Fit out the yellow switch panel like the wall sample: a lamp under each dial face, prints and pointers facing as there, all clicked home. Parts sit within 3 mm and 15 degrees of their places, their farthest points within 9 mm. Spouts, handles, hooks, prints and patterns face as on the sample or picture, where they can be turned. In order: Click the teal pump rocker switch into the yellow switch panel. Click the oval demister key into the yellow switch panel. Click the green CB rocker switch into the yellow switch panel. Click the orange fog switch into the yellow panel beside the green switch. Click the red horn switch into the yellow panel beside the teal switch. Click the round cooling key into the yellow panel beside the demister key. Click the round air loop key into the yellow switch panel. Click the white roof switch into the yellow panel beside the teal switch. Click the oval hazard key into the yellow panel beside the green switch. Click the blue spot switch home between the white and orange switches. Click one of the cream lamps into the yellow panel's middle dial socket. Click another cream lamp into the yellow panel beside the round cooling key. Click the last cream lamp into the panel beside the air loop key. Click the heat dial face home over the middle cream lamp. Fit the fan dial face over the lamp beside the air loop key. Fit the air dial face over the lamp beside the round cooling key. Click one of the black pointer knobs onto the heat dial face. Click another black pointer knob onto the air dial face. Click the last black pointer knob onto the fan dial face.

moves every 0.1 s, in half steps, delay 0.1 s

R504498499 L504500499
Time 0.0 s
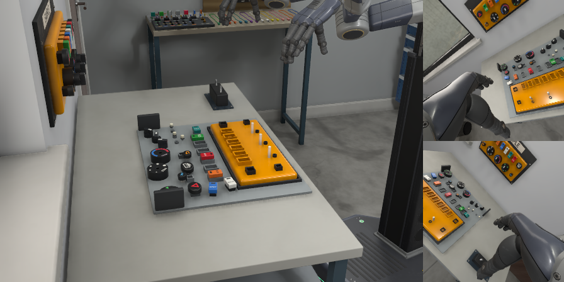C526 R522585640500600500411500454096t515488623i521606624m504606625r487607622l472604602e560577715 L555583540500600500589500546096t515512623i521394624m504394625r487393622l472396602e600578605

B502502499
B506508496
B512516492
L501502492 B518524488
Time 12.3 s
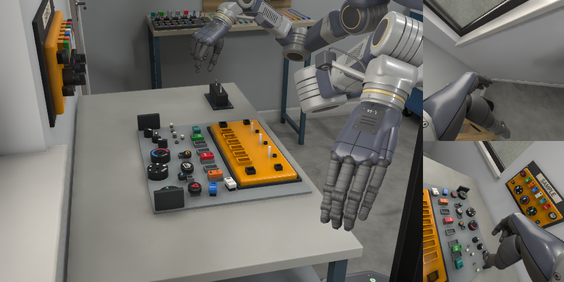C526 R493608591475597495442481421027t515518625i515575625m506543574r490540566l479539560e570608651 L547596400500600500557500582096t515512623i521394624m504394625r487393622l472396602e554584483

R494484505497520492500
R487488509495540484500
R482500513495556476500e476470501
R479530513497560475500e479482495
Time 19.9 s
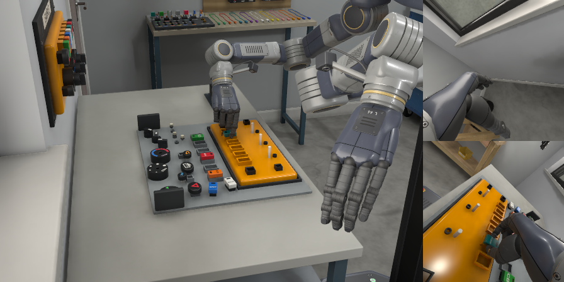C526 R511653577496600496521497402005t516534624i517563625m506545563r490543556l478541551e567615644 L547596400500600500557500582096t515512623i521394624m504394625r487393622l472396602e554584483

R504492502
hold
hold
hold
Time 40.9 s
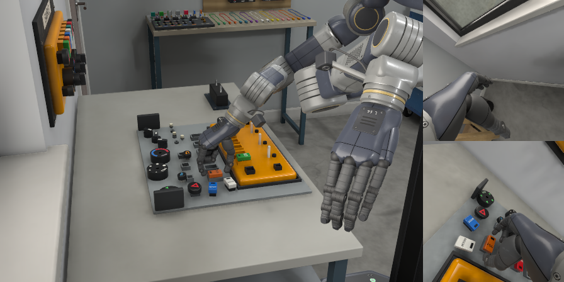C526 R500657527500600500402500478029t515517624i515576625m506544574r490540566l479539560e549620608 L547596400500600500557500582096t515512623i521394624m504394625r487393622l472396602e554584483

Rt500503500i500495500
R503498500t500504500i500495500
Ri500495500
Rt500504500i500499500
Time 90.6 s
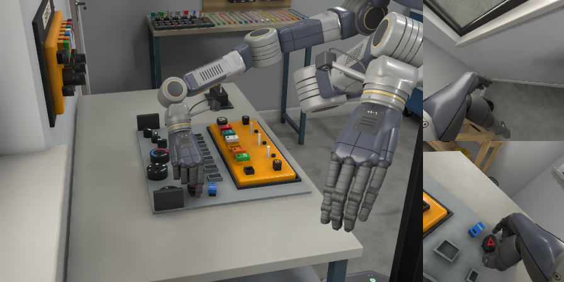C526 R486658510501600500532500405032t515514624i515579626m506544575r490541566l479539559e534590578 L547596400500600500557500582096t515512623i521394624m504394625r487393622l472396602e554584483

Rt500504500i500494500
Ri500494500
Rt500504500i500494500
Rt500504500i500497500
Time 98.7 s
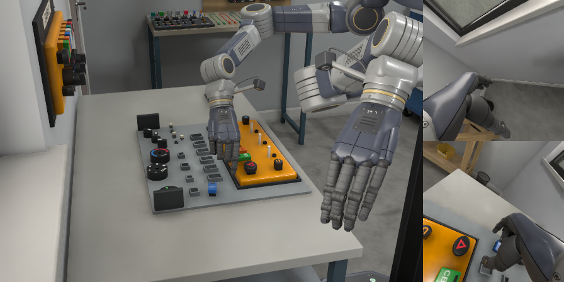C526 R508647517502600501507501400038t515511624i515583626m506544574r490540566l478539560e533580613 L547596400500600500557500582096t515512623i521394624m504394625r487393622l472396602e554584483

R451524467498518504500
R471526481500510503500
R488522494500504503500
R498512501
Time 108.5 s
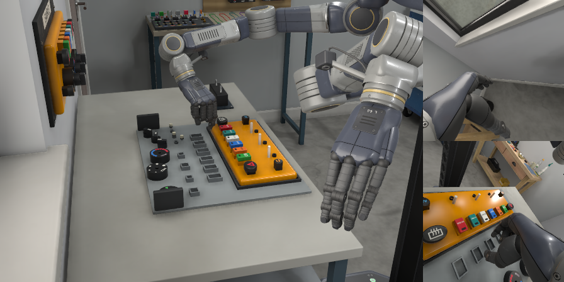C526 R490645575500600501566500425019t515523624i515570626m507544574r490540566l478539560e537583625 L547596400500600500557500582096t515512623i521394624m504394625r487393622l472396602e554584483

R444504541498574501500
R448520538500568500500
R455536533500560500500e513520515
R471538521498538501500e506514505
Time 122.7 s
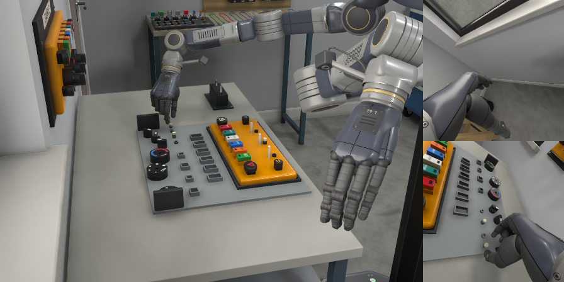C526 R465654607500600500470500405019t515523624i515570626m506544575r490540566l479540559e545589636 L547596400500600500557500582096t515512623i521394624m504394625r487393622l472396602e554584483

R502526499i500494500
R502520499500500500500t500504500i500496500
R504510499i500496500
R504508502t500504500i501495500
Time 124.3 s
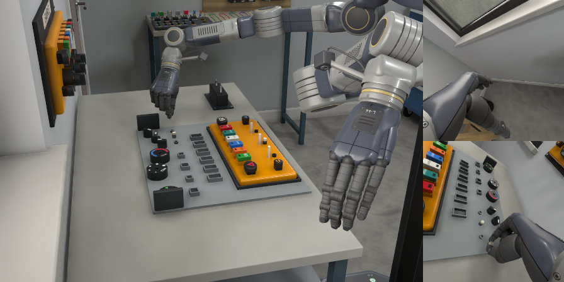C526 R465649607500600500470500405000t514535624i516555625m507544569r491540561l479540555e545585638 L547596400500600500557500582096t515512623i521394624m504394625r487393622l472396602e554584483

R582470477t502505499i501495499
R593488474t501506498i501494498m500500498e564492560
R598498471t501508498i501493498m500501498r500501499l500501499e562494551
R596500469t501509497i501492497m500501498r500501498l500501498e558496542
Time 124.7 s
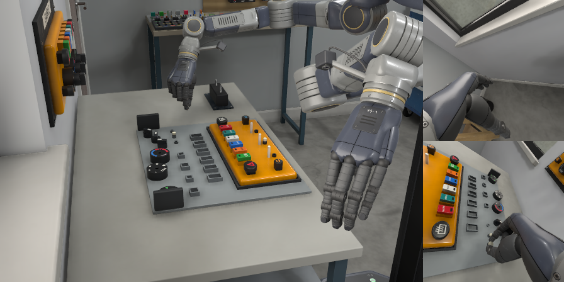C526 R481642603500600501470500405000t515534624i516556625m507544566r490541559l479541554e558582653 L547596400500600500557500582096t515512623i521394624m504394625r487393622l472396602e554584483

R596500469t501510497i501491497m500501498e556496536
R596498469t502511497i502489496m500500498r500501498e556490533
R598500471499500498500l500500499e552490527
R596500472i502490496r500501499e549486523
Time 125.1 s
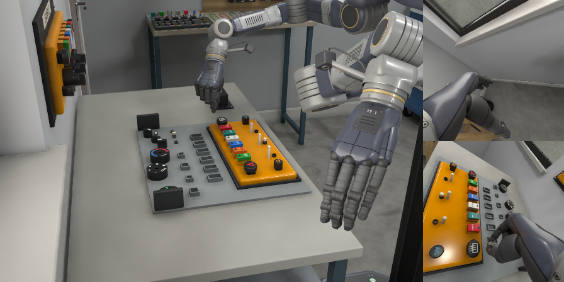C526 R502642596499600500470500405000t515535624i516555625m507545564r490542557l478542552e572580662 L547596400500600500557500582096t515512623i521394624m504394625r487393622l472396602e554584483

R595498470e546486519
R595500470e547488517
R581514475e539496513
R561528482e524508505
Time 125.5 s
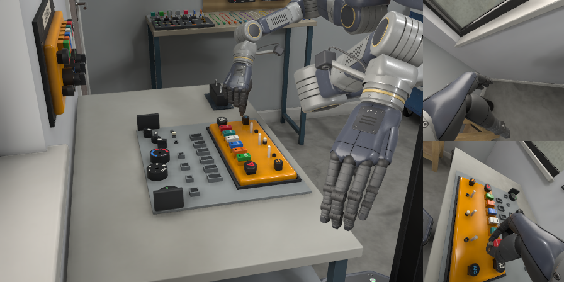C526 R523642590500600500470500405000t515535624i517555625m507545563r490543556l478542551e584576667 L547596400500600500557500582096t515512623i521394624m504394625r487393622l472396602e554584483

R535532490t502509497i501492497e508510501
R512530496t501506498i500496499
R502518499t501505499i500497499m500500501r500500501l501500501
Rm500500502r500499502l501499502
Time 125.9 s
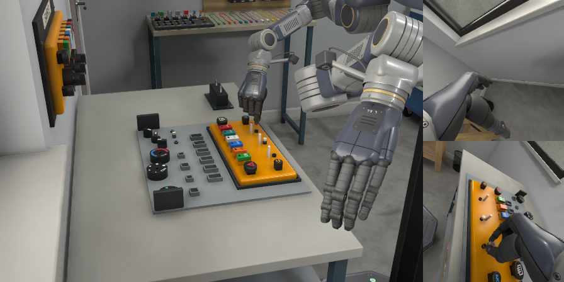C526 R532649587500600500470500405000t515535624i516556625m507545563r490543556l478542551e587578668 L547596400500600500557500582096t515512623i521394624m504394625r487393622l472396602e554584483

Ri501495499m500499503
hold
R503500500
R503508500500500503500
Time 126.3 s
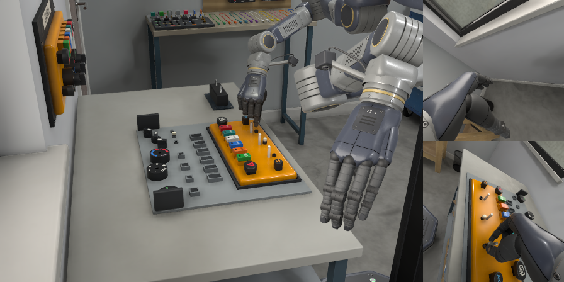C526 R532649587500600500470500405000t515535624i516556626m507544566r490542558l479541553e587579668 L547596400500600500557500582096t515512623i521394624m504394625r487393622l472396602e554584483

R503514500496500505500
R503514498
R502510499
R502508499
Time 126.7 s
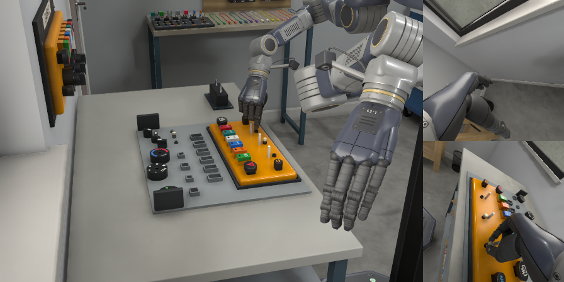C526 R532652587498600498470498405000t515535624i516556626m507544566r490542558l479541553e589581668 L547596400500600500557500582096t515512623i521394624m504394625r487393622l472396602e554584483

R502508499
hold
Rt501506498i501495498r500500501
R501502502t501508497i501494497r500501500
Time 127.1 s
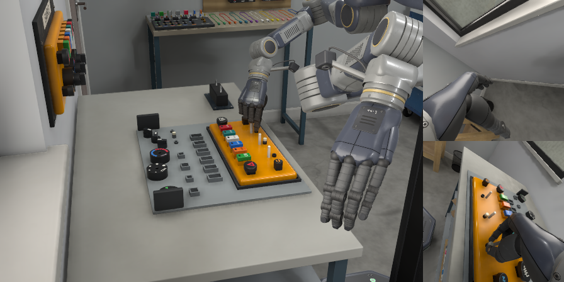C526 R532653587498600498470498405000t515534625i517555626m507544566r490542558l479541553e589582668 L547596400500600500557500582096t515512623i521394624m504394625r487393622l472396602e554584483

Rt501509497i501493497m500501498r500501499l500501499
Rt501508498i501494498
Rt500503500i500498500m500500499l500500499
Rt500499500i500501500m500499501r500499501l500499501
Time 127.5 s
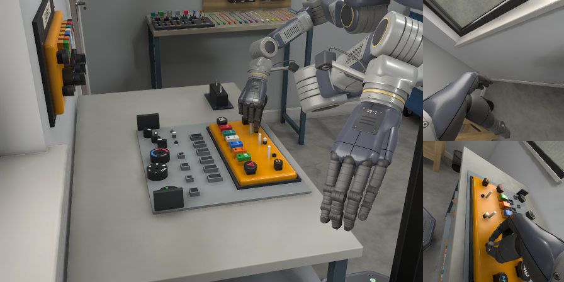C526 R532653587498600498470498405000t515535624i517555625m507545565r490543558l478541552e589582668 L547596400500600500557500582096t515512623i521394624m504394625r487393622l472396602e554584483

R503500500t500498500i500502500
Rt500496500i500503500m500500501
R501492502t500496500i499504500
R502482499t500498500i499504500m500500501r500500501
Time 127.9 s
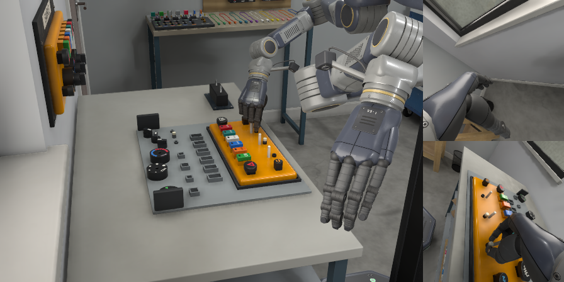C526 R532653587498600498470498405004t515532624i517558625m507544566r490542559l478540553e589582668 L547596400500600500557500582096t515512623i521394624m504394625r487393622l472396602e554584483

R502480499502500499500i499504500m500500502r500500502l501499502
R500482500503500498500t500501500l501499504
R497490500503500498500m500500502r500500502
Rm500500502r500500502l500500504
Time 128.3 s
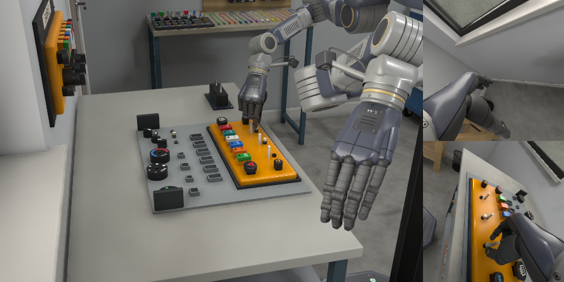C526 R531650587499600500470499405008t515530624i516562625m507544568r490541561l479539555e588580668 L547596400500600500557500582096t515512623i521394624m504394625r487393622l472396602e554584483

Rl500500502
Rm499500502r500500502l500500502
R504498499m499500502
Rm500500502r500500502
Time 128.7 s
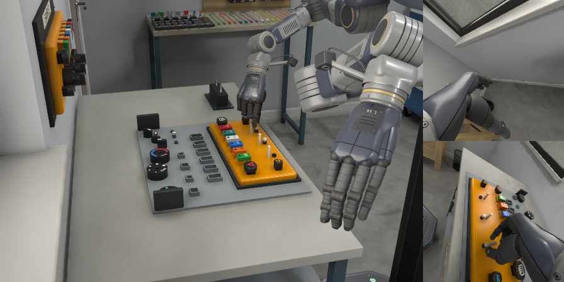C526 R531650587500600500470500405008t515531624i516563625m507544570r490541563l479539559e587579668 L547596400500600500557500582096t515512623i521394624m504394625r487393622l472396602e554584483

Rt500505500i500495500m500500504r500499502
Rr500499502
Rt500505500i500495500
Rt500505500i501495500
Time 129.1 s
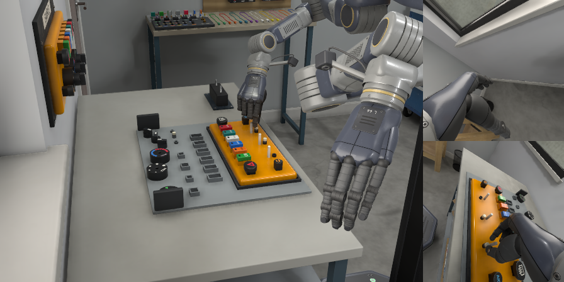C526 R531649587500600500470500405002t515534624i516559626m506544574r490541565l479539560e587579668 L547596400500600500557500582096t515512623i521394624m504394625r487393622l472396602e554584483

Rt500504500i501495500
Rt500505500i501495500
Rt500505500i500495500
Rt500507498i501493498m500500499
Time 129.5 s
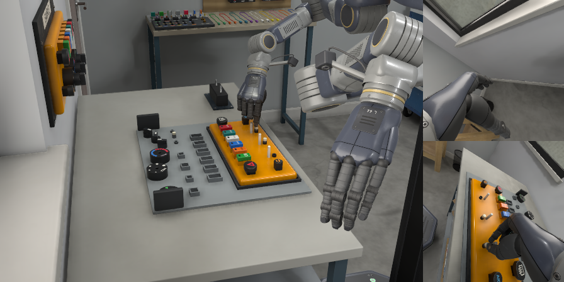C526 R531649587500600500470500405000t515539625i517554626m506544574r490540566l479539560e587579668 L547596400500600500557500582096t515512623i521394624m504394625r487393622l472396602e554584483

R503500500t501518493i503481492m500500497r500500497l500500498
R503504500t501511496i502489496l501500497
R503506500t500503499i499501500m500500497r500500497
R501508502t500503499i498503501
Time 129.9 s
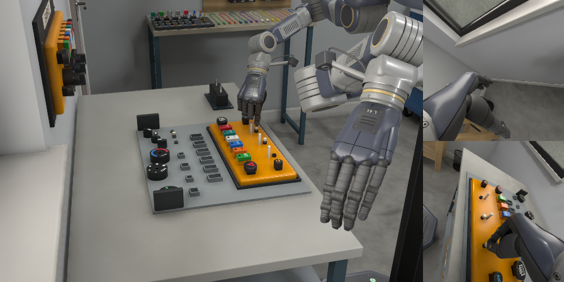C526 R531650587500600500470500405000t514540625i518548625m506544572r490540564l479539558e588580668 L547596400500600500557500582096t515512623i521394624m504394625r487393622l472396602e554584483

R501512502t500503499i499503501m500500501r500500501l500500501
R502518499t501506499i501499500m500500502r500500502l500500502e493508498
R503524500t502512497i502491497m500500501r500500501l500500501e492510496
R501530502m500500499l500500499e492512496
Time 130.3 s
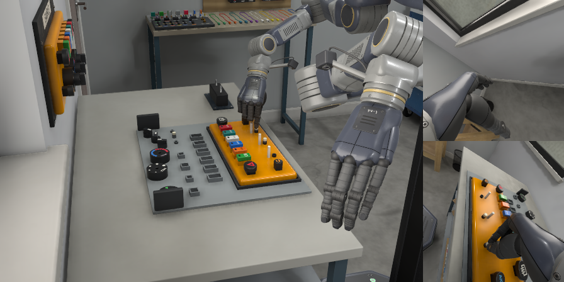C526 R531652587499600500470499405000t514539625i517550625m506544572r491540564l479539558e587581668 L547596400500600500557500582096t515512623i521394624m504394625r487393622l472396602e554584483

R501534502500500497500r499500499
hold
hold
hold
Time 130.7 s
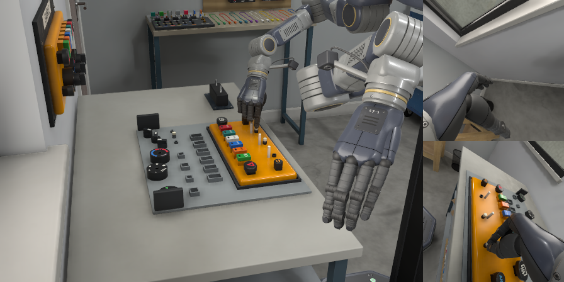C526 R531652587499600499469499405000t514538625i518548625m506544571r490540563l479539557e587581668 L548596400500600500557500582096t515512623i521394624m504394625r487393622l472396602e554584483

hold
R504514502t502512497i500495498
R504494502t502505498i499502500m500500501r500500501l500500501
R501486502t501496499i498511501m500500503r500500502l500500502
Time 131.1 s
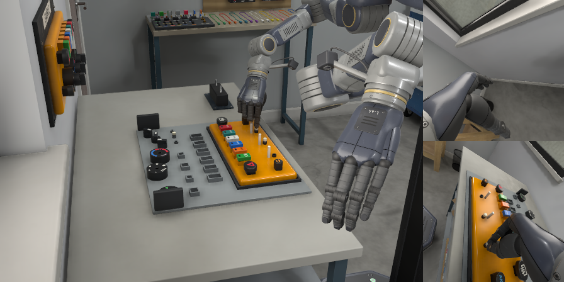C526 R531651587500600500470500405000t514539625i518549625m506544571r490540563l479539557e587580668 L547596400500600500557500582096t515512623i521394624m504394625r487393622l472396602e554584483

R503484500t501492499i498510500
Ri499512500m500500502r500500502l501500502
R504494499i499507500
hold
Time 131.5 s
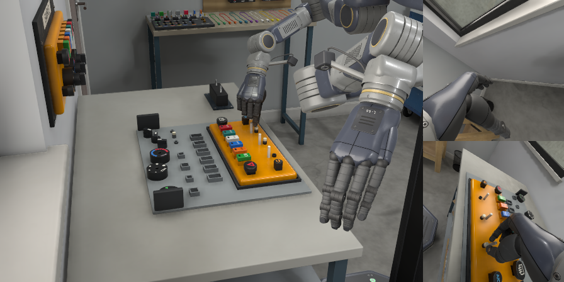C526 R531649587500600500470500405004t515533624i516559625m506544574r490540565l478539559e588579668 L547596400500600500557500582096t515512623i521394624m504394625r487393622l472396602e554584483

hold
hold
hold
hold
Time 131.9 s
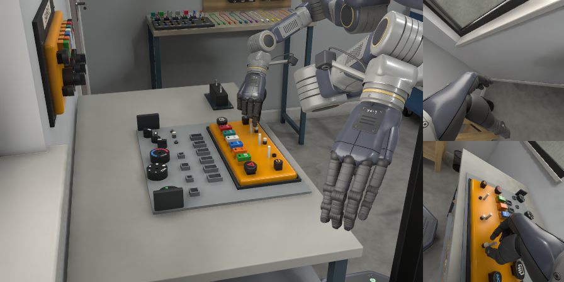C526 R531649587500600500470500405007t515531624i515562625m506544574r490540566l479539560e588579668 L547596400500600500557500582096t515512623i521394624m504394625r487393622l472396602e554584483

R503500500
hold
hold
hold
R497486500t500492500i500508500
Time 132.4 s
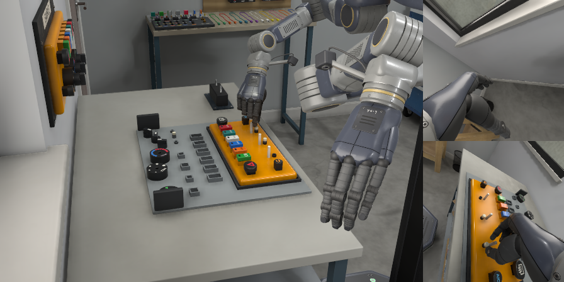C526 R531649587500600500470500405007t515531624i515562625m506544574r490540566l479539560e588579668 L547596400500600500557500582096t515512623i521394624m504394625r487393622l472396602e554584483

R487476499e486486498
R461480501e467490492
R431488504e448506483
R411496503e435514476
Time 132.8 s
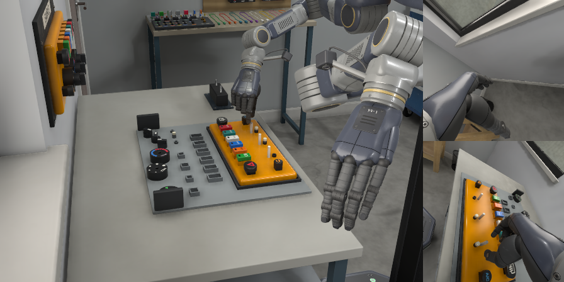C526 R525645588500600500470500405018t515524624i515570625m506544574r490540566l479539560e585578667 L547596400500600500557500582096t515512623i521394624m504394625r487393622l472396602e554584483

R402498505e432514471
R402498505e434516467
R403498506e432514461
R403498506e434514457
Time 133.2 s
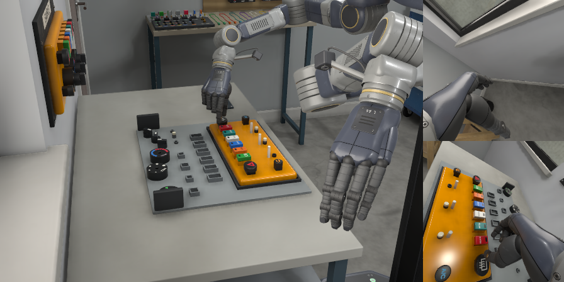C526 R502645589501600500470500405019t515523624i515570625m506544574r490540566l479539560e570581661 L547596400500600500557500582096t515512623i521394624m504394625r487393622l472396602e554584483

R402498505e431512449
R402500505e431508444
R405504505501500502500e434508437
R418520506e442516434
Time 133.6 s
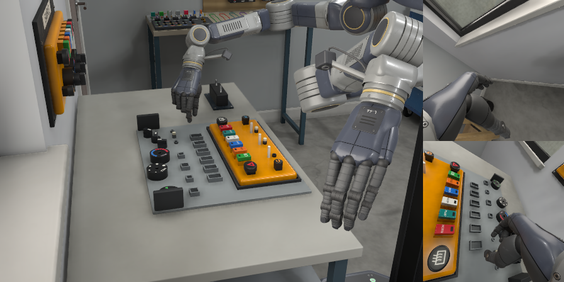C526 R480645590501600500470500405019t515523624i515570625m506544574r490540566l479539560e555583650 L547596400500600500557500582096t515512623i521394624m504394625r487393622l472396602e554584483

R436536504e451520437
R466538505
R492532503
R502516503
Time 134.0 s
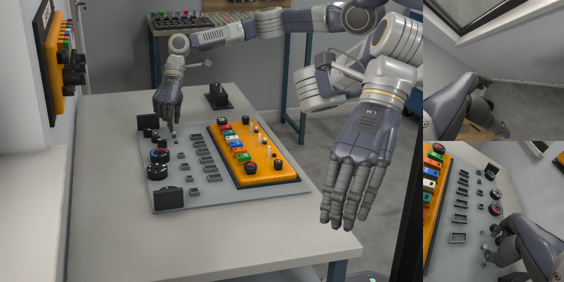C526 R468653591501600500470500405019t515523624i515570625m506544574r490540566l479539560e545587638 L547596400500600500557500582096t515512623i521394624m504394625r487393622l472396602e554584483

hold
hold
hold
R502512499t500505500i499496500
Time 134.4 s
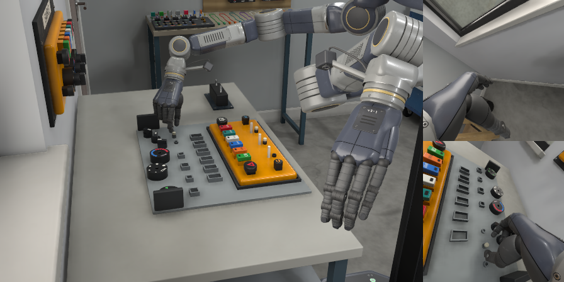C526 R468654591500600500470500405019t515523624i515570625m506544574r490540566l479539560e546588638 L547596400500600500557500582096t515512623i521394624m504394625r487393622l472396602e554584483

R500522500t500506500i499495500
R500524500i500495500
R502520499t500505500i501494500
Rt500504500i501494500
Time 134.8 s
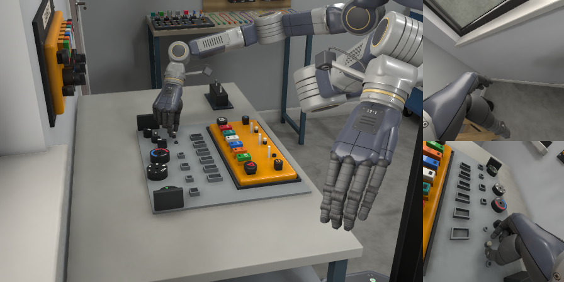C526 R468659591500600500470500405011t515529624i515565626m506544574r490540566l479539560e545591636 L547596400500600500557500582096t515512623i521394624m504394625r487393622l472396602e554584483

R503500500t500504500i500494500
Rt500504500i500494500
Rt500504500i501494500
Rt500505500i501494500
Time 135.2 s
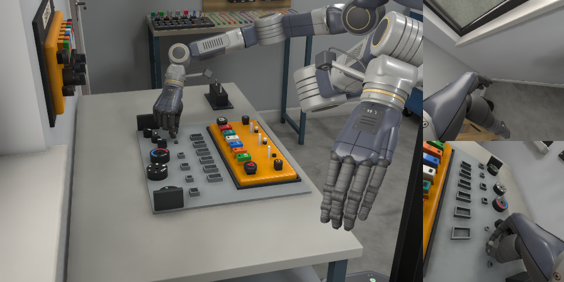C526 R468660591500600500470500405002t515534625i516558626m506544574r490540566l479539560e545591636 L547596400500600500557500582096t515512623i521394624m504394625r487393622l472396602e554584483

Rt501503499i501495498
Rt501507497i501492496m500500498r500500498l500500498
R503498500t501512496i502488495m500500497r500500497
R503486500t501512496i502490496m500500497l501500497
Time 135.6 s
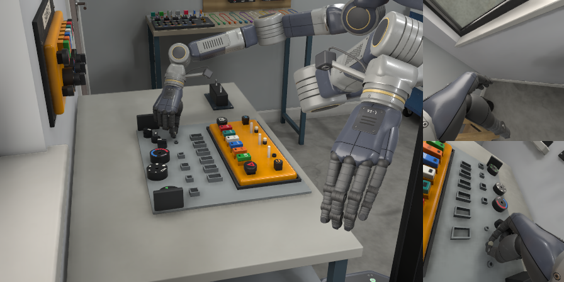C526 R468659591500600500470500405001t515534624i516556625m506544573r490540565l479539559e545591636 L547596400500600500557500582096t515512623i521394624m504394625r487393622l472396602e554584483

R503470500m500500497r500500497
R508446497m500500497r500500497l501501497
R516430491i501489496m500500497r500500497e505460521
R541434478e519458536
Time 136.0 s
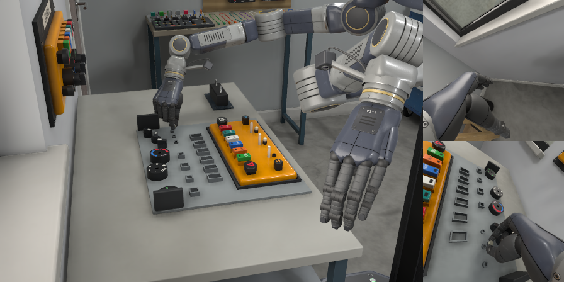C526 R469651590500600500470500405000t515535624i517556625m506544569r490540561l479540555e546588638 L547596400500600500557500582096t515512623i521394624m504394625r487393622l472396602e554584483

R564450463m500500497r500501497l500500498e528468542
R580472454e531480539
R585490450e528486532
R587498449m500500497r500501498l500501498e527490527
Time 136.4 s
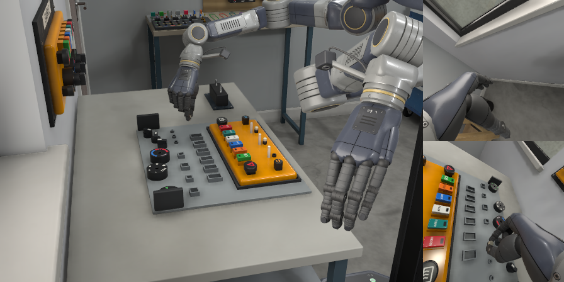C526 R483642582500600501470500405000t515535624i516556625m506544566r490541558l479540553e552581648 L547596400500600500557500582096t515512623i521394624m504394625r487393622l472396602e554584483

R587498449e524490522
R587498449e517484517
R587500449m500501499r500501499l500501499e512478513
R588500451e504472505
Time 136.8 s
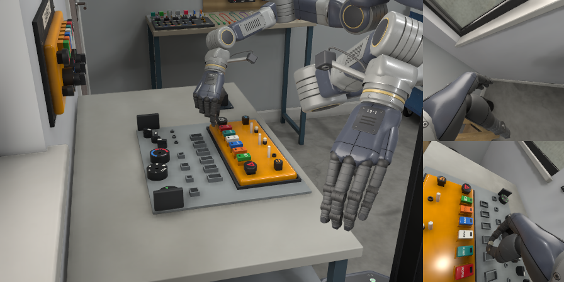C526 R502642571500600500470500405000t515535624i516556625m506544564r490542557l478541551e557577653 L547596400500600500557500582096t515512623i521394624m504394625r487393622l472396602e554584483

R586498452
R587500449
R587500449
R587498449e480470483
